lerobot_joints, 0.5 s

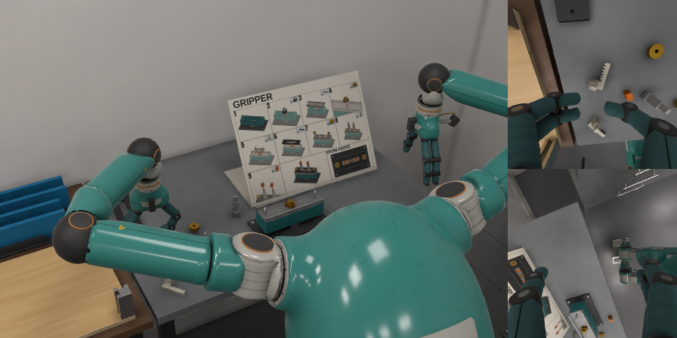R joints 101 109 -38 130 124 -103 -114, 335 -314 188, -1 0 -100, -98 18 1, 126, tips 0 -75 146, 12 74 147, -12 74 147. L joints 114 102 -77 117 -76 87 -52, 440 353 79, 0 0 -100, -7 -100 0, 30, tips 0 24 129, 12 -23 130, -12 -23 131. Torso joints 343. Base. Camera -694 545 1060, 76 -30 -57, -37 -93 0
{"right_j1.pos": 101.0, "right_j2.pos": 108.9, "right_j3.pos": -37.6, "right_j4.pos": 130.4, "right_j5.pos": 124.0, "right_j6.pos": -103.2, "right_j7.pos": -113.8, "right_grip.pos": 100, "right_thumb_x.pos": 0.0, "right_thumb_y.pos": -74.9, "right_thumb_z.pos": 145.6, "right_index_x.pos": 11.5, "right_index_y.pos": 73.7, "right_index_z.pos": 146.7, "right_middle_x.pos": -11.5, "right_middle_y.pos": 73.6, "right_middle_z.pos": 146.7, "left_j1.pos": 113.6, "left_j2.pos": 102.0, "left_j3.pos": -77.4, "left_j4.pos": 117.5, "left_j5.pos": -75.7, "left_j6.pos": 87.0, "left_j7.pos": -52.3, "left_grip.pos": 24, "left_thumb_x.pos": 0.0, "left_thumb_y.pos": 23.8, "left_thumb_z.pos": 129.4, "left_index_x.pos": 11.5, "left_index_y.pos": -22.9, "left_index_z.pos": 130.5, "left_middle_x.pos": -11.5, "left_middle_y.pos": -23.2, "left_middle_z.pos": 130.5, "t1.pos": 343.2, "forward.pos": 0.0, "left.pos": 0.0, "turn_left.pos": 0.0}

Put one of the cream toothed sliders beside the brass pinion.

{"right_j1.pos": 101.0, "right_j2.pos": 108.9, "right_j3.pos": -37.6, "right_j4.pos": 130.4, "right_j5.pos": 124.0, "right_j6.pos": -103.2, "right_j7.pos": -113.8, "right_grip.pos": 100, "right_thumb_x.pos": 0.0, "right_thumb_y.pos": -74.9, "right_thumb_z.pos": 145.6, "right_index_x.pos": 11.5, "right_index_y.pos": 73.6, "right_index_z.pos": 146.8, "right_middle_x.pos": -11.5, "right_middle_y.pos": 73.6, "right_middle_z.pos": 146.8, "left_j1.pos": 113.6, "left_j2.pos": 101.9, "left_j3.pos": -77.5, "left_j4.pos": 117.3, "left_j5.pos": -75.7, "left_j6.pos": 87.2, "left_j7.pos": -52.4, "left_grip.pos": 24, "left_thumb_x.pos": 0.0, "left_thumb_y.pos": 23.9, "left_thumb_z.pos": 129.4, "left_index_x.pos": 11.5, "left_index_y.pos": -23.0, "left_index_z.pos": 130.4, "left_middle_x.pos": -11.5, "left_middle_y.pos": -23.3, "left_middle_z.pos": 130.4, "t1.pos": 343.2, "forward.pos": 1.5, "left.pos": 0.9, "turn_left.pos": -0.1}
